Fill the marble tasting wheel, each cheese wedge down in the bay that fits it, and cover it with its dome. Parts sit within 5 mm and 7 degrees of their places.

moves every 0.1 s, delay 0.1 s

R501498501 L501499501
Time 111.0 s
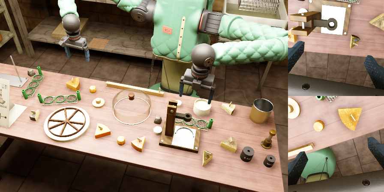C543 R416718555500600500407500537110e390629675 L559695451500600500593500462110e674659500

R501499501
Re499496491 L501499501e496500497
Le497498497
Re499491489 Le497496497
Re498489488 Le497495496
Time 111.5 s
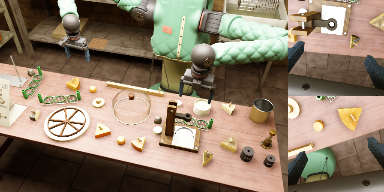C543 R416718555500600500407500537110e390628674 L559695451500600500593500462110e674657500

Re497487487 Le497493496
Re497485486 L501500500e497491496
Re497484486 Le498490496
Re497483485 Le498489496
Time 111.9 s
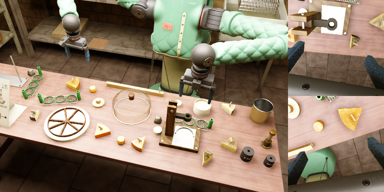C543 R416718555500600500407500538110e389622672 L559695451500600500593500462110e675653500

Re497483485 Le498489496
R501499501e497483484 Le498489496
Re497484484 Le497490496
Re497484484 Le497490496
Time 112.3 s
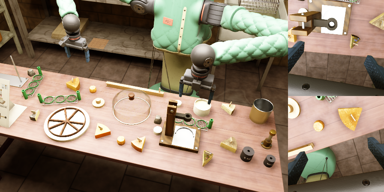C543 R416719555500600500407500538110e387615669 L559695451500600500593500462110e676647499

Re497484484 L501498501e497490496
R501498501e497484484 Le497490496
Re498486485 Le496491496
R501498501e498489486 Le496493496
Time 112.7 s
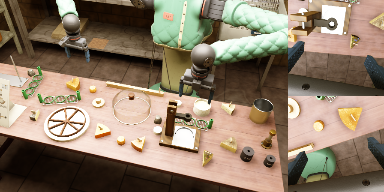C543 R416718555500600500407500537110e386609666 L559695451500600500593500462110e676642499

Re499492487 Le496496496
L501497501
Re500496490 Le495499497
hold
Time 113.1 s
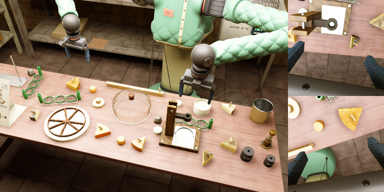C543 R416719555500600500407500537110e386607665 L559695451500600500593500462110e676641498

hold
R501498501
hold
hold
L505504495500501500460
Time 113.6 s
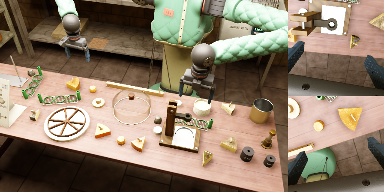C543 R416718555500600500407500537110e386607665 L559694451500600500593500462110e676640498

L510510490500501501460
L516517483500501501460
L519522479499502500460
L523528474499503500460
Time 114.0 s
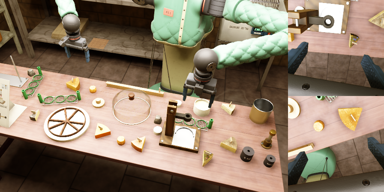C543 R416718555500600500407500537110e386607665 L563700446500600500592500461076e679644499

L524533472500504500476e502516498
L523536473500504500500e500517497
L521539475500503500500e498519496
L519541479499503500500e497518496
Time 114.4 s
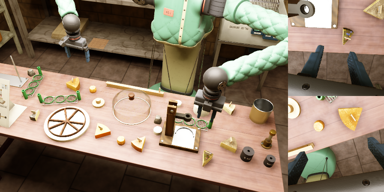C543 R416718555500600500407500538110e386606665 L572714434500600500590500456044e681651499

L516542482499503500500
L512540487499503500500
L509539491500503500500
L506534494
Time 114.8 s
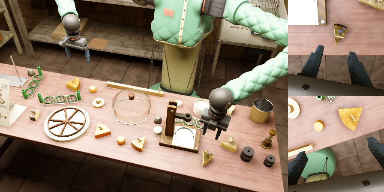C543 R416718555500600500407500538110e386607665 L578732427500600500588500452044e681658498

L503527497500502500500
L501520500
L501513500
L501506501
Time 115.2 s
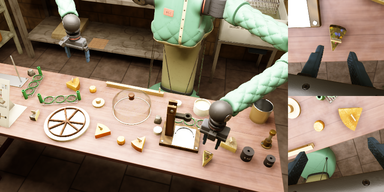C543 R416718555500600500407500537110e386607665 L579743426500600501587500450044e681662497

hold
hold
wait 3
L501497501
hold
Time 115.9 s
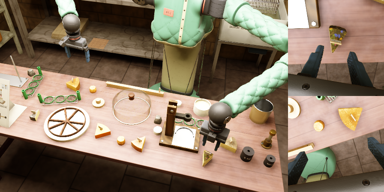C543 R416718555500600500407500537110e386607665 L579744426500600500587500450044e681662497

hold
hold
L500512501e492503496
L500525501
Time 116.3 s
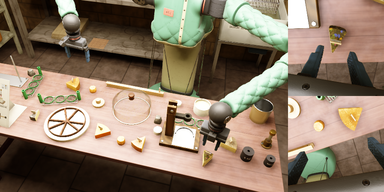C543 R416718555500600500407500537110e386607665 L579744426500600500587500450044e680662497

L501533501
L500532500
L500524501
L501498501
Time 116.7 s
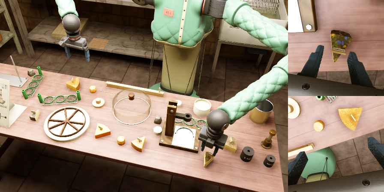C543 R416718555500600500407500538110e386607665 L579755426500600500587500450044e679666497

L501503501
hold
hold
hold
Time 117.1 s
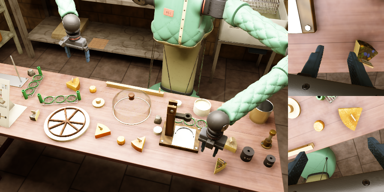C543 R416718555500600500407500538110e386607665 L579756426500600500587500450044e679666496

L501489500
L503480498500501500500
L510474492499505500500
L519476486500508500500
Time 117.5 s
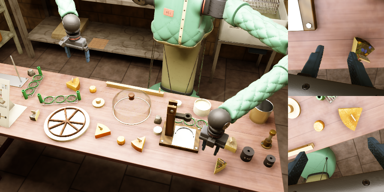C543 R416718555500600500407500537110e386607665 L581750424500600500585500448044e681664497

L525481481500510500500
L527488479500511500500
L522494483500509500500
L514497489500506500500
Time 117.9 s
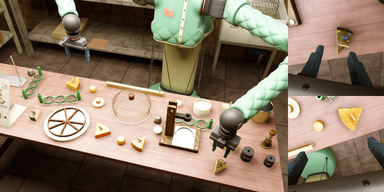C543 R416718555500600500407500538110e386607665 L590745416500600500577500436044e684664499

L505498496
hold
hold
hold
hold
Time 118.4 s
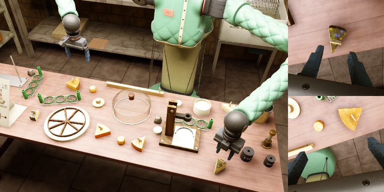C543 R416718555500600500407500537110e386607665 L592745415500600500576500435044e684664499

L500511501e491505495
L500524501e488509493
L500533501
L501531501
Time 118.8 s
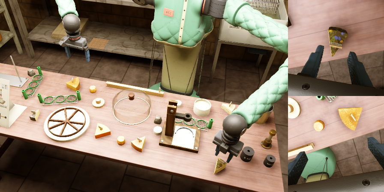C543 R416718555500600500407500537110e386607665 L591753415500600500576500435044e682666498

L501524501
L501513501
L501504501
L501500501
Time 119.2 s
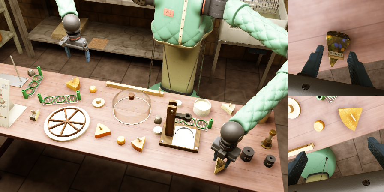C543 R416718555500600500407500537110e386607665 L592760415500600500576500435044e682669498

hold
hold
L500498501500500500497
L500498501500500500496
hold
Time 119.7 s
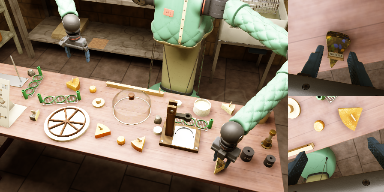C543 R416718555500600500407500538110e386607665 L592760415500600500576500435040e681669498

L500498501500500500497
hold
L501499501500500500497
L501499500
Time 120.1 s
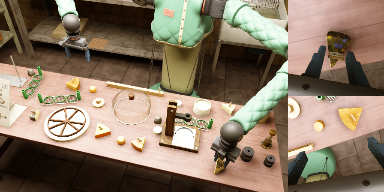C543 R416718555500600500407500537110e386607665 L592760415500600500576500435034e681669498

L501498500499500500497
L500498501
L500498501500500500497
L500499501
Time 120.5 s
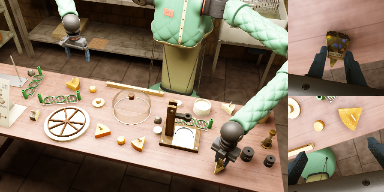C543 R416718555500600500407500538110e386607665 L592760415500600500576500435028e682669498

L500499501500500500497
hold
L501498501500500500497
hold
hold
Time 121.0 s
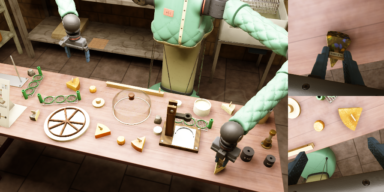C543 R416718555500600500407500538110e386607665 L592760415500600500576500435026e682669498

L500493501500500500496
L500484501500500500508
L500472501
L500461501e499486500
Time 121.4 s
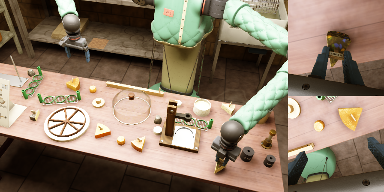C543 R416718555500600500407500537110e386607665 L592757415500600500576500435025e683667498

Re500499490 L498454502e496483499
L493448502e493481497
L485452504500498500500
L475455506500496500500
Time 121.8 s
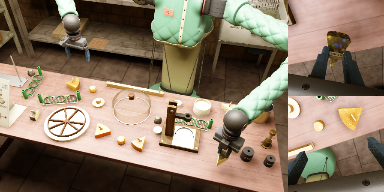C543 R417718555500600500407500538110e386607665 L590738415500600500576500435026e683659499

L466465508500492500500
L458471510500488500500
L452477511500485500500e462490483
L448482513500484500500e459491483
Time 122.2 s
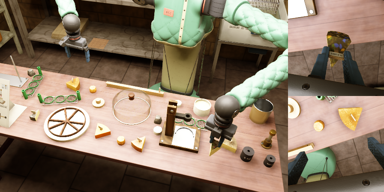C543 R416718555500600500407500538110e386607665 L575725418500600500584500445026e674654495

L446486513500484500500e458494484
L445489513500484501500e455495484
L446491514500483501500
L447492516500483500500
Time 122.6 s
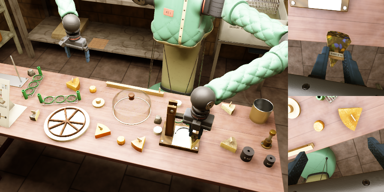C543 R416718555500600500407500537110e386607665 L552720424500600500594500466026e658650489

L447494518500484500500
L448496520500484501500
L449498523500484501500e455499491
L451500526500484500500e456498493
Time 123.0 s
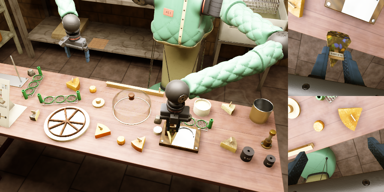C543 R416718555500600500407500537110e386607665 L530718431500600500599500490026e642649486

L452502529500484500500e457500494
L454505531500483500500e458503495
L459507531500484501500e462504496
L462509532500485501500
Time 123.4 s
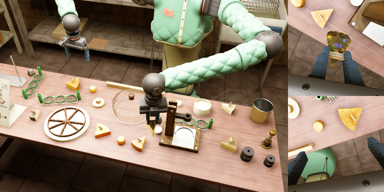C543 R416718555500600500407500538110e386607665 L510720443501600500599499513026e628648484

L467509530500486501500
L473508527500488500500
L481506522500491500500
L487504516500494500500
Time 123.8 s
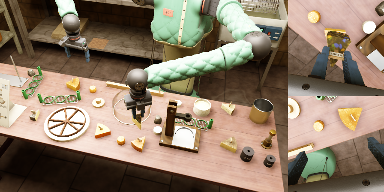C543 R416718555500600500407500538110e386606665 L497724455500600500595500532026e618648484

L493502510
hold
L501499501500499500500
hold
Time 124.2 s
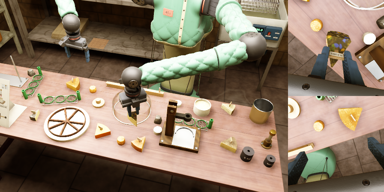C543 R416718555500600500407500538110e386606665 L494726458500600500594500535026e617649484

hold
B500499501
B500495502
B499489504
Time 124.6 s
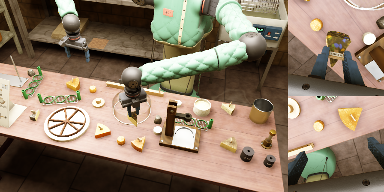C543 R416718555500600500407500537110e385606665 L494726458500600500593499536026e616649484

B498483506
B498478508
B498472510
B498467512
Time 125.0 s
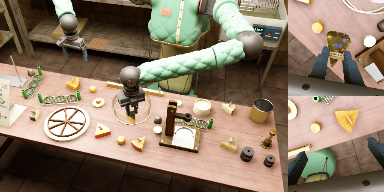C543 R411718556500600500407500536110e377607665 L491726460501600500593499538026e612649489

B498461514
B497458515
B497453517
B497450519
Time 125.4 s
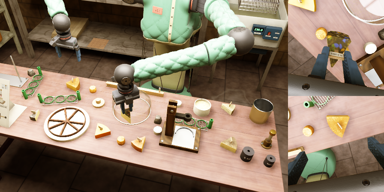C543 R401719556500600500405500532110e361607664 L484726464500600500591499542026e604649499

L501497501 B496447519
B496444520
B496442521
B497441522
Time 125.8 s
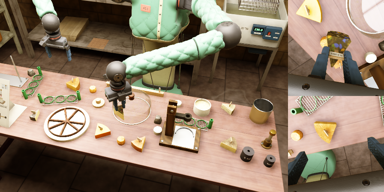C543 R387718556500600500404500526110e341607661 L475726469500600500588499547026e592649511

B496440522
B496439522
B496440521
B496441521
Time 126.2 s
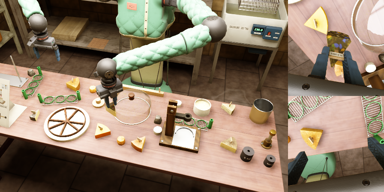C543 R371719555500600500402500520110e319606657 L465726474501600500585499552026e579649523

B496442521
B497446520
B497447519
B497451518
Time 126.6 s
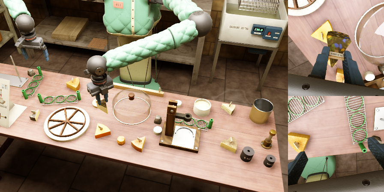C543 R356718554500600500401500514110e298606652 L455726478500600500582499557026e566649533

B497455516
B497459515
B497463513
B498468512
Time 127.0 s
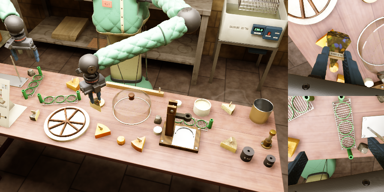C543 R344718552500600500400500510110e283606648 L446726481500600500579499561026e556649541

B498474510
B499479508
B499485505
B499491503
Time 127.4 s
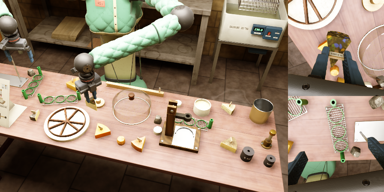C543 R338718550500600500400500507110e275606645 L442726482500600500578499563026e551649545

hold
hold
hold
hold
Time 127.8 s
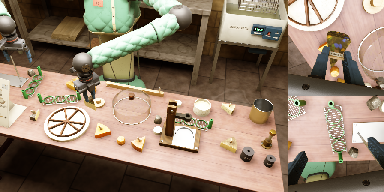C543 R337718550500600500400500507110e274606645 L441726482500600500578500563026e550649545

hold
hold
hold
hold
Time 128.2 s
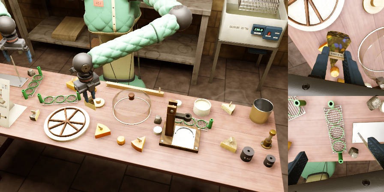C543 R337718550500600500400500507110e274606645 L441726482500600500578499563026e550649545

L492498500500494500500
L481498499499487501500
L469499499499479501500
L461499498500474500500
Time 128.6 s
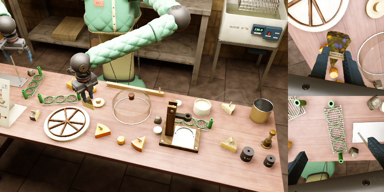C543 R337718550500600500400500507110e274606645 L436726482500600500569500572026e544649543

L453498497500468500500
L449498497499465500500
L451500497499465500500e444503492
L451503497500466501500e443505494
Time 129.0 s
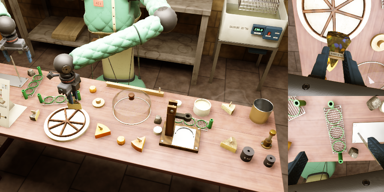C543 R337719550500600500400500507110e274606645 L416726480500600500530500596026e524648540

L453507497500466501500
L455513497499468501500
L464520498499479500500
L473526499499490500500
